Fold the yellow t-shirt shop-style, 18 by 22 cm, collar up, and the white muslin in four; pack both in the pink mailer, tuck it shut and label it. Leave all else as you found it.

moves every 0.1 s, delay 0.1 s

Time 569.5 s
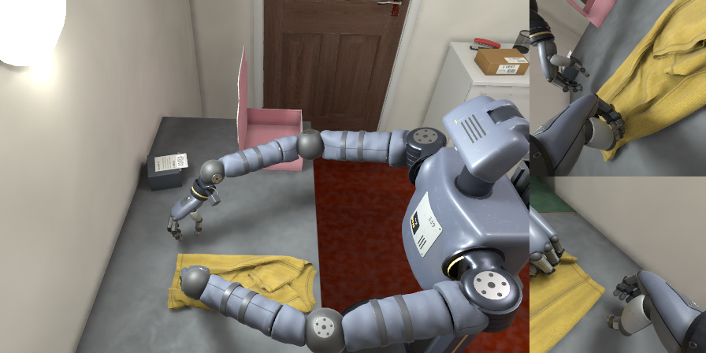C545 R440753437506598480405500470035t515522624i521572625m504572625r487573622l472574609e534703486 L452762390478597489502489401000t516457622i521443625m504444624r488447622l472445609e531704338

L500493502495500502500
L500494503494500502500
L500496504493500502500i499510497m501504499r500501500
L501499507492501502500
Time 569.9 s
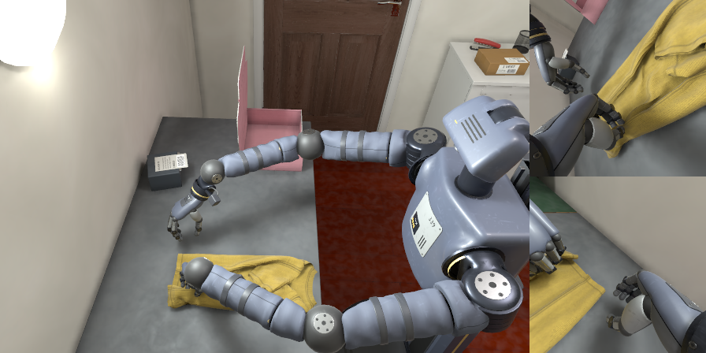C545 R440753437506598480405500470035t515522624i521572625m504572625r487573622l472574609e534703486 L452759391475595481503481402000t516457622i521442625m504443624r488447622l472445609e530701338

L501500509492501502500l500501500
L500501508493501502500t501488495i500510496r500501500
L500501507494501502500m500504498
L500503506495500502500
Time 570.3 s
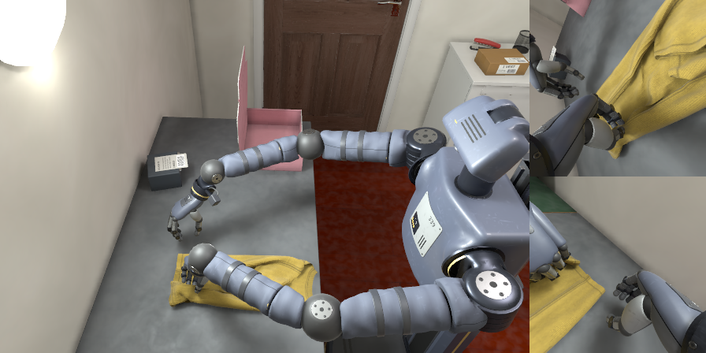C545 R440753437506598480405500470035t515522624i521572625m504572625r487573622l472574609e534703486 L452759394472591471502470405000t516457622i521443625m505444625r488448622l472446609e529699343

L500505506497500502500
L501506504498501502500
L501506503
L500504502499500501500
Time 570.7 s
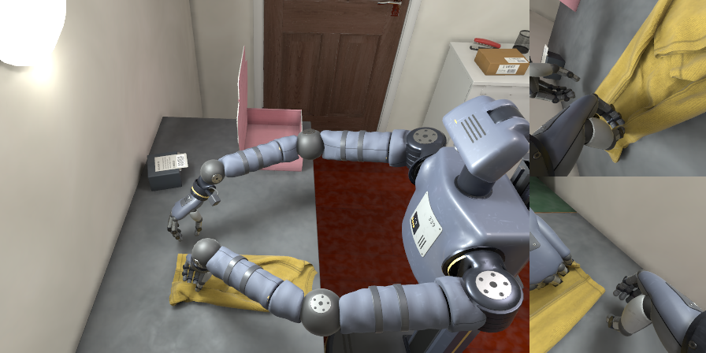C545 R440753437506598480405500470035t515522624i521572625m504572625r487573622l472574609e534703486 L452761396469589467502466406000t516457622i521443625m504444625r488449622l472446609e529699346

hold
hold
hold
R500500499
R500500498 Lt500493497i499507497m500502499r500498500l500498500
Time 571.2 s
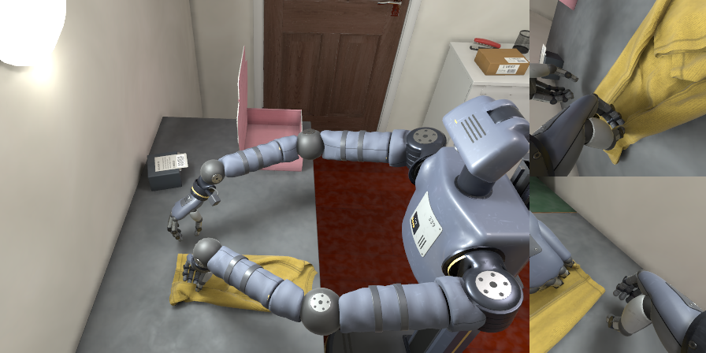C545 R440753437506598480405500470035t515522624i521572625m504572625r487573622l472574609e534703486 L452762397469589466503465406000t516457622i521443625m504444625r488449622l472446609e529700347

R500500497 Lt500502501i499501499m500498500r500494500l500494500
R500500496 Lt499510502i500496500m500495500r500492500l500492500
R500500496 Lt499513502i500494500m500493500r500491500
R500499496 Lt499511502m500495501l500494500
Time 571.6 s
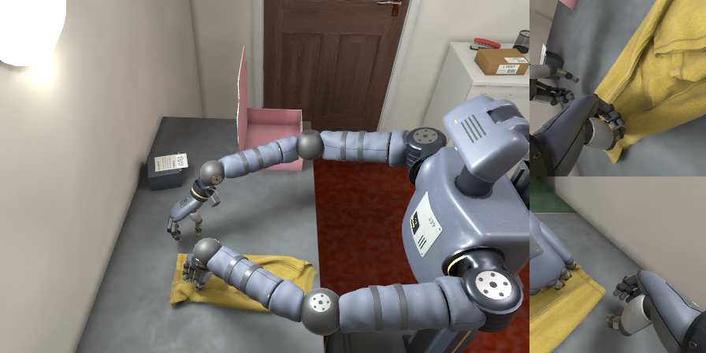C545 R440753436506598480405500470035t515522624i521572625m504572625r487573622l472574609e534703485 L452762397468589466502465406003t516460623i521442625m504442625r488444622l472441609e529700347

R500499496 Lt500507501i500495501m500495501r500494500l500494500
R500500496 Lt500504500i500496500m500496500r500495500l500494500
R500500496 Lr500496500l500495500
R500500496 L500497500501500499500t500502500i500498500m500498500r500497500
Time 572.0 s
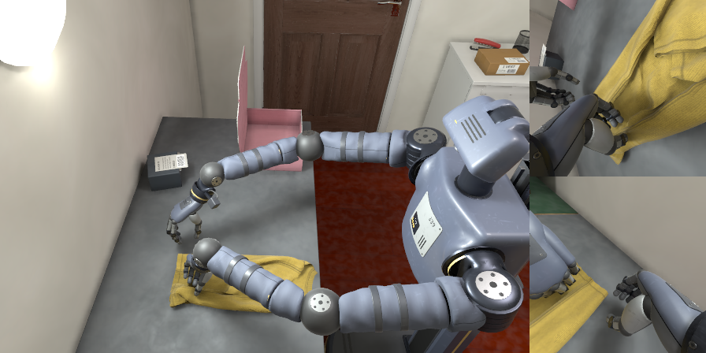C545 R440753434506598480405500470035t515522624i521572625m504572625r487573622l472574609e533703484 L452762397468589466502465406021t515471625i521435626m504435625r488435622l472433609e529700347

R500500496501500500500 L500488500505498498500t500502500i500498500m500498500r500497500l500497500
R500500496 L499479500508496497500t500503500i500498500m500497500
R500500495 L497480498508495496500i500498500m500498500r500498500
R500500495 L496487498508494495500i500498500m500498500l500498500
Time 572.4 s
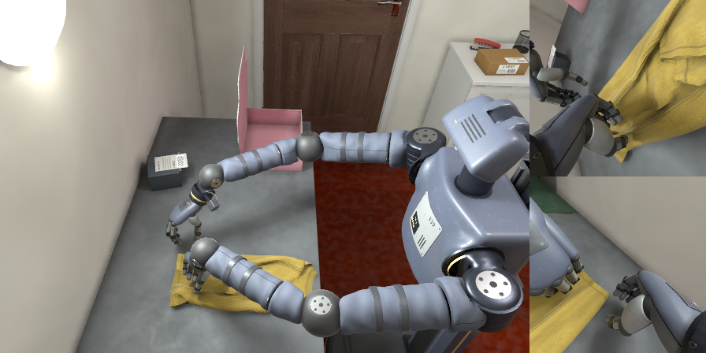C545 R440753432506598481405500470035t515522624i521572625m504572625r487573622l472574609e533703483 L452757397472592471504471404027t515474624i521433625m504432625r488432622l472430609e529699345

R500501496 L495493498507492495500r500499500
R500501496501500500500 L495495497506489495500t500501500i500499500r500499500
R501501496 L494496496505487496500i500499500r500499500
R501500495 L493497495505486496500t500502500i500499500m500499500r500499500l500499500
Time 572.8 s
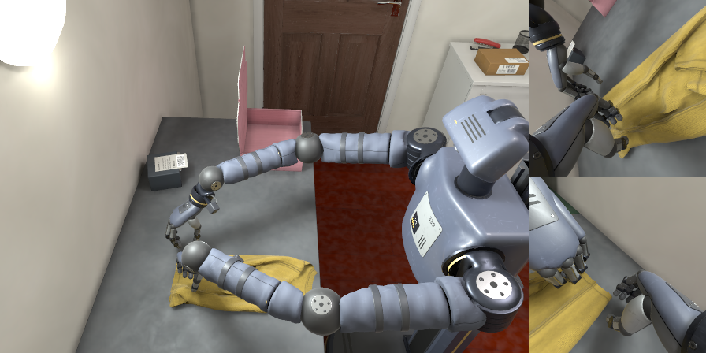C545 R440754430506598482405500470035t515522624i521572625m504572625r487573622l472574609e532703481 L450753396482596479515481403030t515475624i521431625m504430625r488430622l472428609e529697346

R500500495 L492497494506485496500
R500501496501500501500 L491498494506483496500i500499500r500499500
R500501496 L491499494505483496500
R500501495501500500500 L492499495505483496500m500499500r500499500l500499500
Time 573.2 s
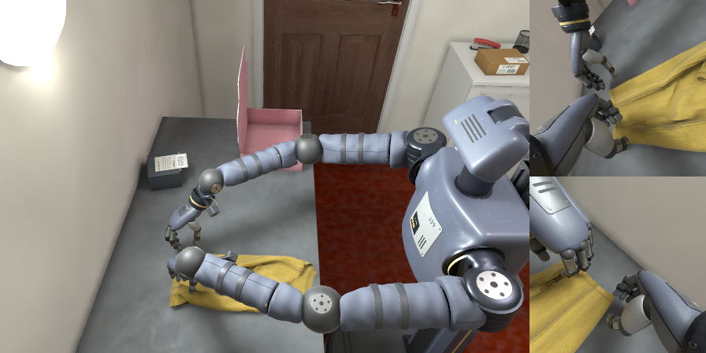C545 R440754428505598482405500470035t515522624i521572625m504572625r487573622l472574609e532703480 L447752394492598484536488408032t514477624i521430625m504429625r488429622l472427609e529697347

R500501495501501500500 L492498495505484497500
R500500495 L493499495505484497500t501501500e500497496
R500500495501500500500 L494500496504485498500
R500501496 L494500497504486498500t500501500i500499500
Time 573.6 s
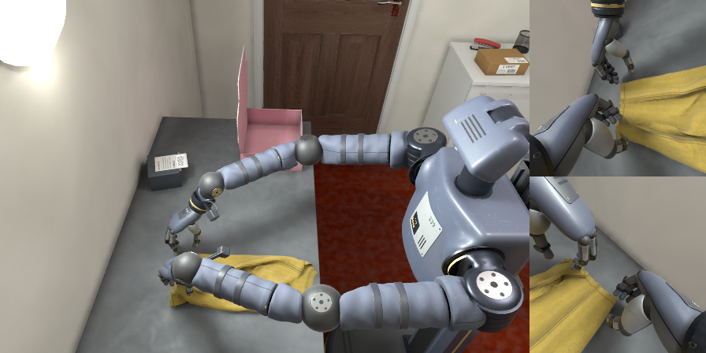C545 R440755426505599484404500471035t515522624i521572625m504572625r487573622l472574609e532703479 L444752392501600491558492419033t515477624i521429625m504429625r487428622l472426609e529696347

R500501496501500501500 L495502498505487498500
R500501496 L496502498505487499500
R501501495501500500500 L496503497504487499500
R501501495 L496503497504487499500m500499500r500499500l500499500
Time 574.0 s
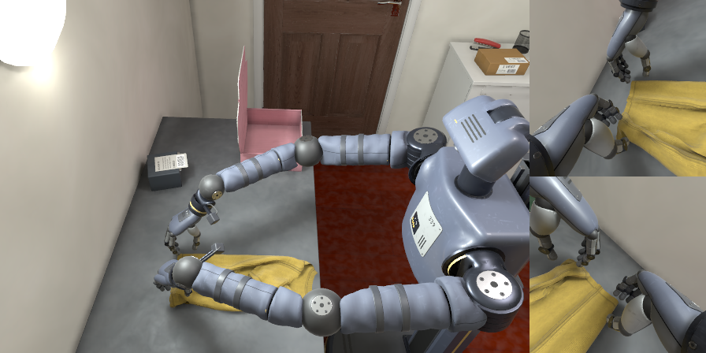C545 R440755425504599485404500471035t515522624i521572625m504572625r487573622l472574609e531703477 L442752391505600499573496432035t515478624i521428625m504429625r487428622l472426609e529697344

R500501496501500500500e499497497 L496503499504488499500
R500501497502501501500e498496498 L497503499503488499500
R500501496 L497504498503488500500
R500501496 L497504498503489500500
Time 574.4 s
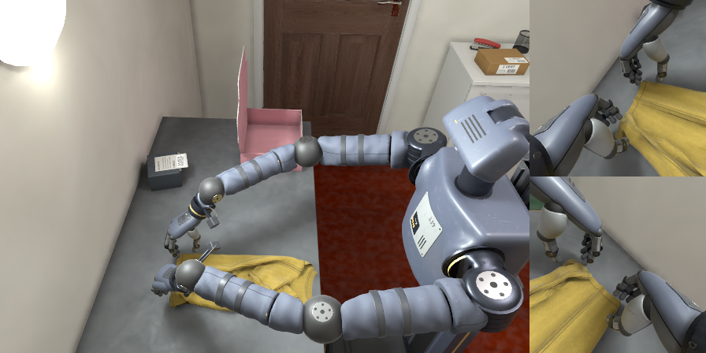C545 R440756423504599487404500471035t515522624i521572625m504572625r487573622l472574609e531702476 L440754390506600505585498447035t515478624i521428625m504428625r487427622l472425609e529698342

R500501496501500500500 L497504499503489500500
R501501497 L498504500502490500500
R501501498 L499502500501494500500
hold
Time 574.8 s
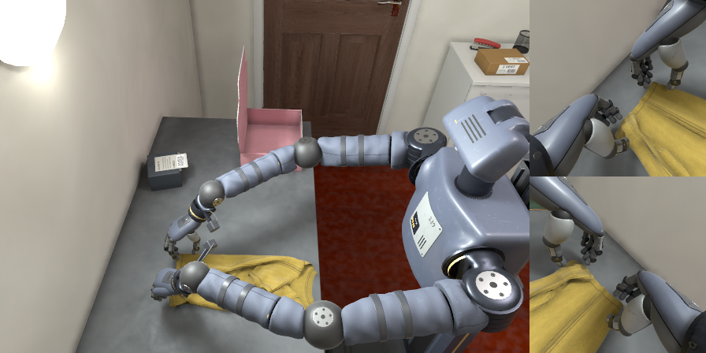C545 R440756421503599488404500472035t515522624i521572625m504572625r487573622l472574609e531702475 L439756390505599510592500462035t515478624i521428625m504428625r487427622l472425609e529699339

L500500500
R500500500
R500501500 L500501500
R499504500 L500504501501500500500
R499509500 L501509502501501500500
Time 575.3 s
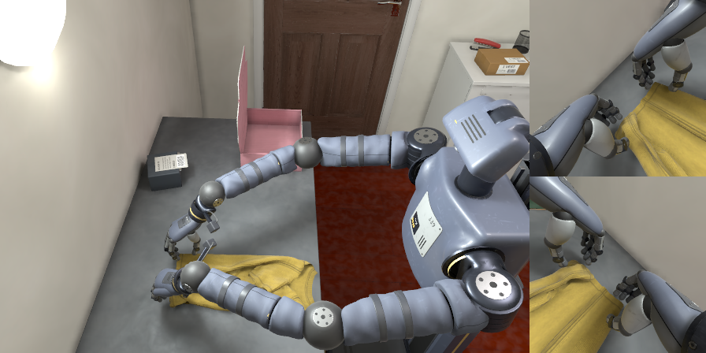C545 R440757421503599488404500471035t515522624i521572625m504572625r487573622l472574609e531702475 L439756390505599511593500463035t515478624i521428625m504428625r487427622l472425609e529699339

R499512500499499501500 L501512502501501500500
R499513500 L500512502501501501500
R498511501499499501500 L500511502
R499510500 L500510502501501500500
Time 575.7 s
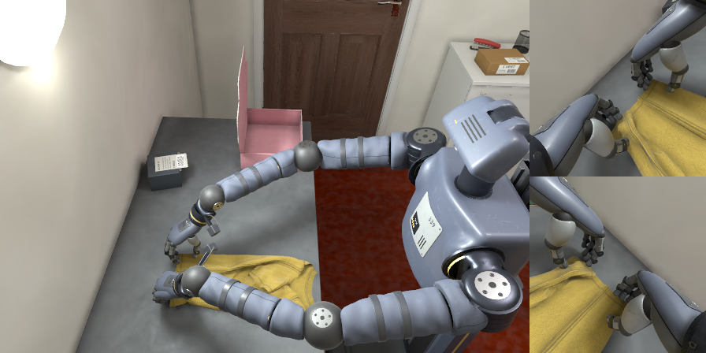C545 R440761421503599487404499470035t515522624i521572625m504572625r487573622l472574609e531705473 L439761391504599512593501462035t515478624i521428625m504428625r487427622l472425609e530702340

R499506500 L500506501
hold
Lt500501500
hold
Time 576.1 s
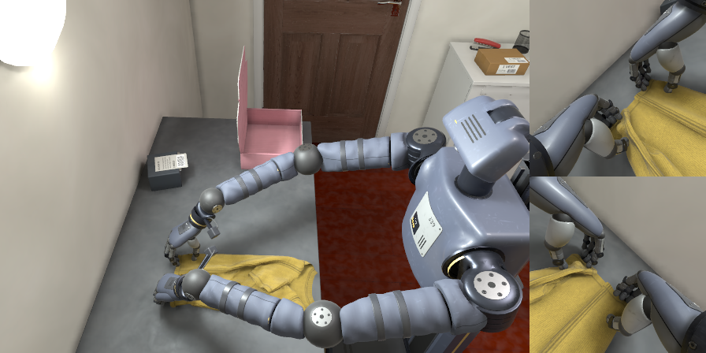C545 R439764421502599487405498470035t515522624i521572625m504572625r487573622l472574609e531706472 L439763391504599513592501461035t515478624i521428625m504428625r487427622l472425609e530704342

hold
R500502500 L500501500
R501503500 L500502500
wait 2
R500503500
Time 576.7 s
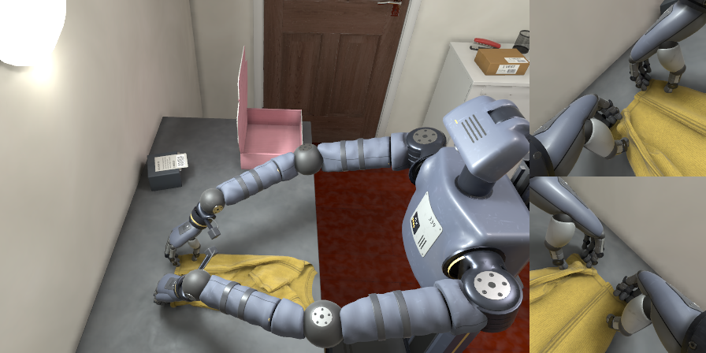C545 R439764421502599487405498470035t515522624i521572625m504572625r487573622l472574609e531706472 L439764391504599513592501461036t515478624i521428625m504428625r487427622l472425609e530704342

Rr500497500l500497500 L501501500r500503500l500503500
Rt501507499i500496499m500499500r500494500l500494500 Lt501493499i500504499m500502499r500506500l500506500
R502503500t501514498i500493499m500497500l500495500 L501502500t501486497i500507498m500504499
Rt502518496i500491498m500495499 Lt502482496i499509498m500505499
